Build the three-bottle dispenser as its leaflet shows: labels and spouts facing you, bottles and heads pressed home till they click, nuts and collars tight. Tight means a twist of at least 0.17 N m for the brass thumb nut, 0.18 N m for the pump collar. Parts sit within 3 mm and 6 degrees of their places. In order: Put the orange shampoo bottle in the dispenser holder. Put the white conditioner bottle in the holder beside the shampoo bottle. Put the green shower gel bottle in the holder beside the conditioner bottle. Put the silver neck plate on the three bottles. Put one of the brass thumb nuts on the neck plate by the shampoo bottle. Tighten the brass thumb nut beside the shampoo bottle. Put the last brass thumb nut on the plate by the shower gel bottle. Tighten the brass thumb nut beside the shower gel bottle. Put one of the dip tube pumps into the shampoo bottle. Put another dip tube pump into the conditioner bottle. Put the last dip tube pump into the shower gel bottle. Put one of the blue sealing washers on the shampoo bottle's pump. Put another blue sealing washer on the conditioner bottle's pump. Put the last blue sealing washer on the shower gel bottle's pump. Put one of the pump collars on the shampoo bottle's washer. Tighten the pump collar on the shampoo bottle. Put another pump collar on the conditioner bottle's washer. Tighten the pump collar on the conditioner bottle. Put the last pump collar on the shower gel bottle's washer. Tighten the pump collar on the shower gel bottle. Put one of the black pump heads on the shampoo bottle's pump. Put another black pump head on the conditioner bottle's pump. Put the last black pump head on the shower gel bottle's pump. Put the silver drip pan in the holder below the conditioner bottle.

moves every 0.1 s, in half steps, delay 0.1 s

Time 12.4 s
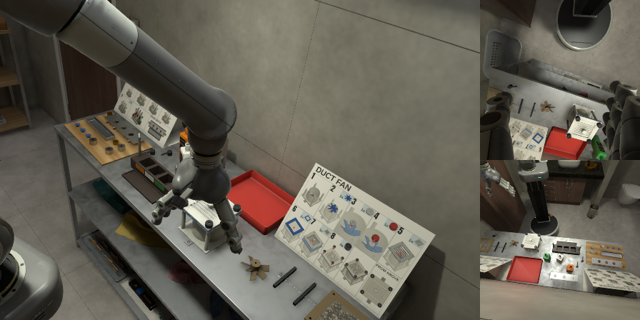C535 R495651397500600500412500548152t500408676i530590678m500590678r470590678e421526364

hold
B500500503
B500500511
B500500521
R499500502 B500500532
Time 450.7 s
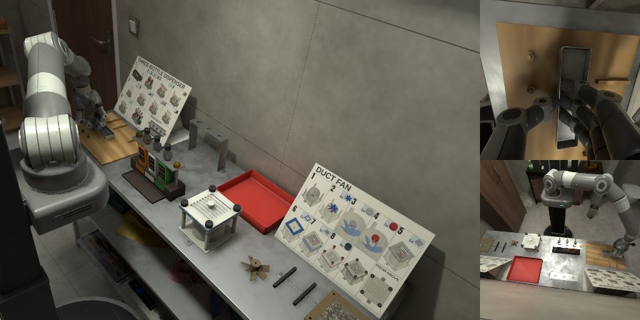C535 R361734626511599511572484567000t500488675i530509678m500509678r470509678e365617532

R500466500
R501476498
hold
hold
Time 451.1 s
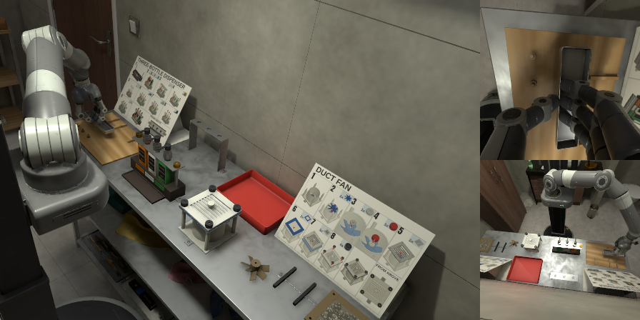C535 R361728626511599511572484567000t500488675i530509678m500509678r470509678e365613532

hold
hold
R506480489e492480491
R513458477
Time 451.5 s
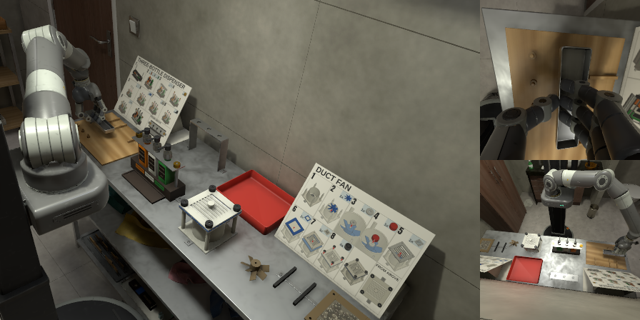C535 R362728625511599511572485567000t500488675i530509678m500509678r470509678e365612531

R520436465
R529422457498500499500
R530414453
R530410450
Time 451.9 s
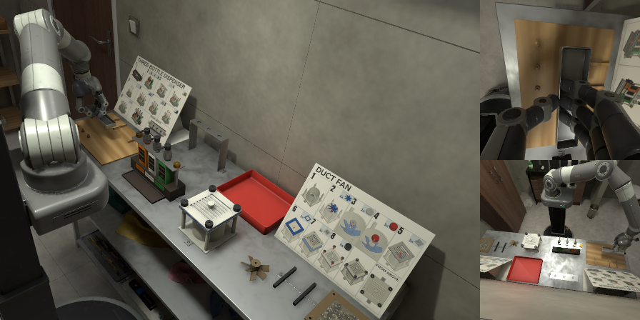C535 R367713618511599511572484567000t500488675i530509678m500509678r470509678e366593523

R531408448
R531410448497498500500
R531410448
R534412448
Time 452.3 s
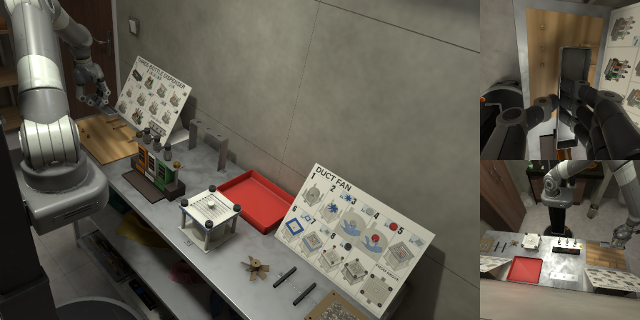C535 R373694606510599511572485568000t500488675i530509678m500509678r470509678e370574511

R540430437
R544456425
R548498421
R551534420
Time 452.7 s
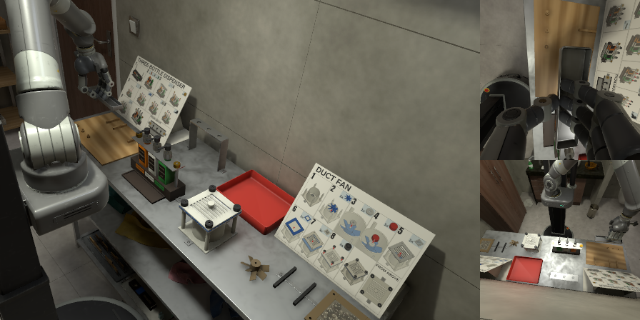C535 R382681592510599511571485568000t500488675i530509678m500509678r470509678e376561498

R550554422
R548556423
R547558422
R546558424500498500500
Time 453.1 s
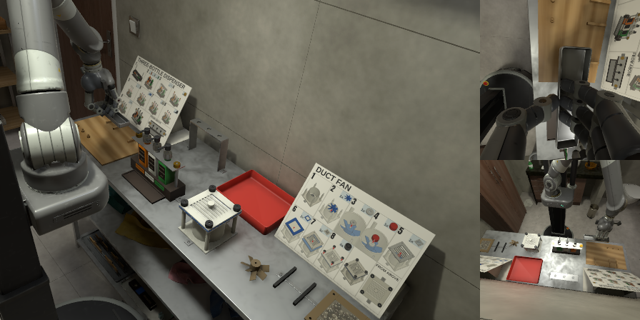C535 R393693574511599511572485568000t500488675i530509678m500509678r470509678e380557494

R547558425
R546558424
R547556422
R548556423
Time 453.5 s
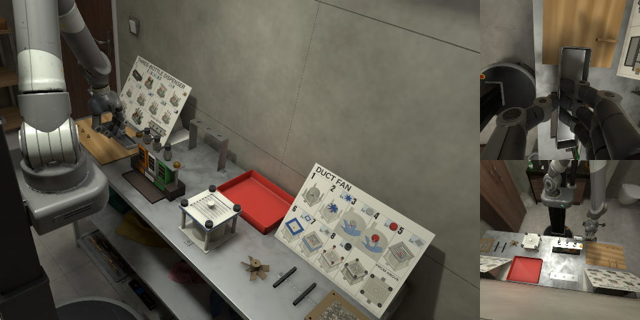C535 R403706558511599511571485569000t500488675i530509678m500509678r470509678e385557495

R547558425
R547558425
R547558425
R551560430499500502500
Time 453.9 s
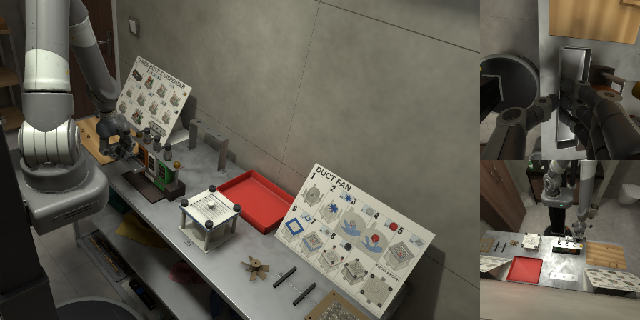C535 R414719541511599511571485569000t500488675i530509678m500509678r470509678e394559501

R556562455
R557558484
R547546505500498500500
R533528513
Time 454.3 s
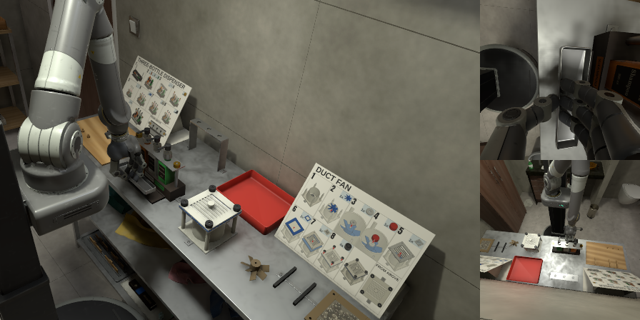C535 R426732533510599510571486569000t500488675i530509678m500509678r470509678e409568511

R515512510
hold
hold
hold
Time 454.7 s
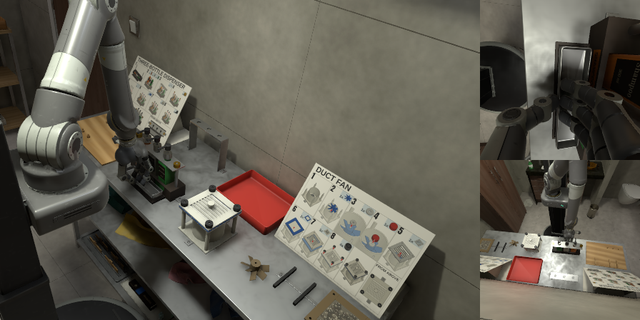C535 R428735535510599510570486570000t500488675i530509678m500509678r470509678e411570512

R502500501
R502502501501502498500
R500504500504502495500
R498504499504500495500
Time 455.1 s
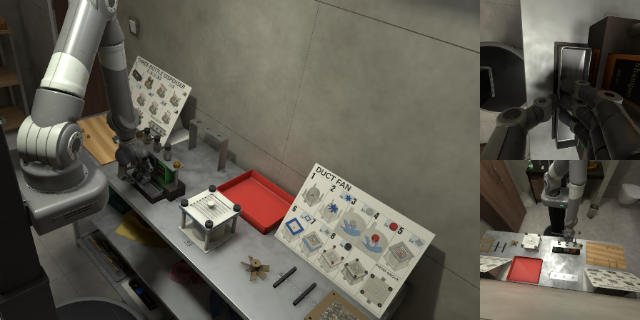C535 R429736535511599511571485569000t500488675i530509678m500509678r470509678e410570513

R498504499504500495500
R500508500
R500510500
R500510500
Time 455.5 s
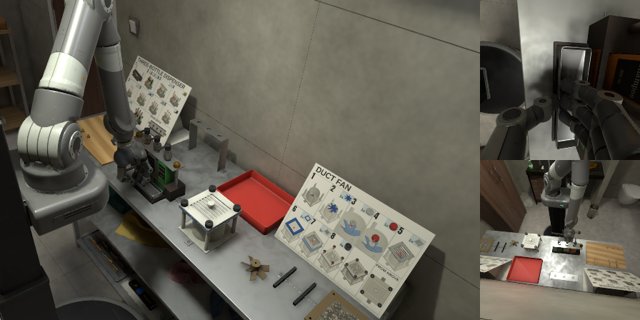C535 R429737535513598513571481568000t500488675i530509678m500509678r470509678e408572515

R500510500
R500508500
R500504500
hold
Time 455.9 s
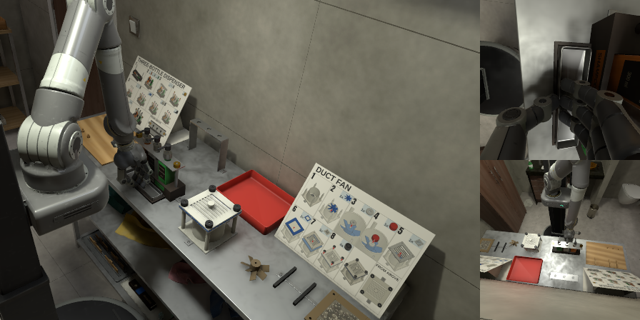C535 R429739535513598513570481568000t500488675i530509678m500509678r470509678e408573516

hold
R500502500t500506498i500496499m500497499r500496499
Rt500499500i500499500m500499500r500499500
Rt500498500i500501500m500501500r500501500
Rt500497500i500503500m500503500r500503500
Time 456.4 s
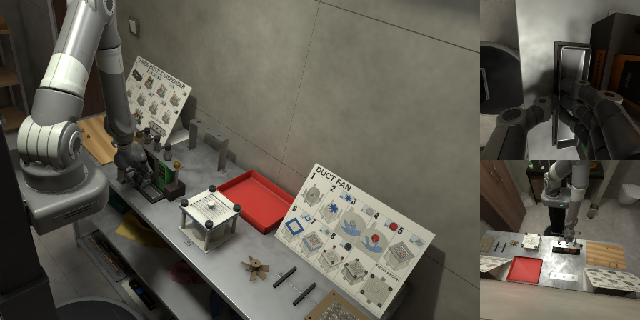C535 R429739535513598513570481568000t500486675i530510678m500510678r470510678e408573516

Rt500497500i500504500m500504500r500504500
Rt500496500i500504500m500504500r500504500
Rt500496500
hold
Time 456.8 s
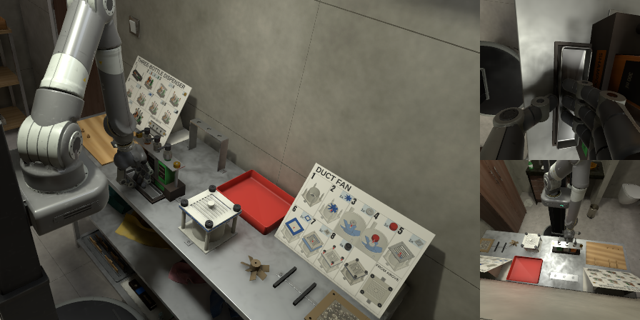C535 R429739535513598513570481568007t500483675i530514678m500514678r470514678e408574516

hold
Ri500502500m500502500r500502500
Rt500500501
hold
R500494497i500501500
R498482496
R495472496
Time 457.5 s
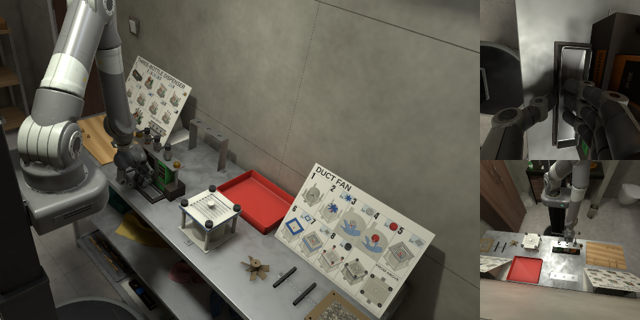C535 R428738535513598513571481568011t500482676i530516678m500516678r470516678e408572515

R495464496
R495470496
hold
hold
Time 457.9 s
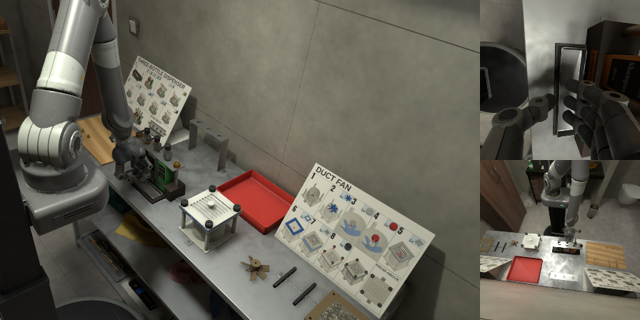C535 R427732534513598513570481568011t500482676i530516678m500516678r470516678e406567510

hold
hold
R481490508499500502500t500492500i500508500m500508500r500508500
R459480519t500483500i500517500m500517500r500517500
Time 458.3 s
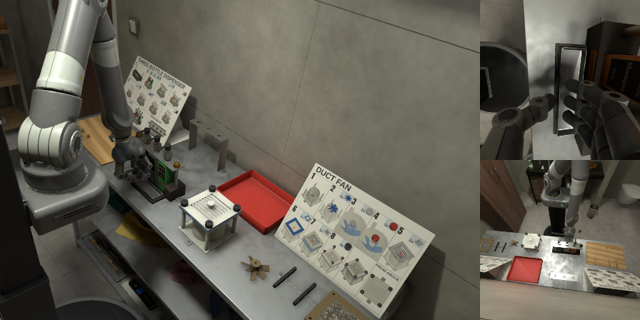C535 R427732534513598513571482568011t500482676i530516678m500516678r470516678e405567510

R437472531498500503500t500476500i500520500m500520500r500520500
R420466539496500505500t500476500i500522500m500522500r500522500
R414462544495500503500i500516500m500516500r500516500
R411460544495500503500
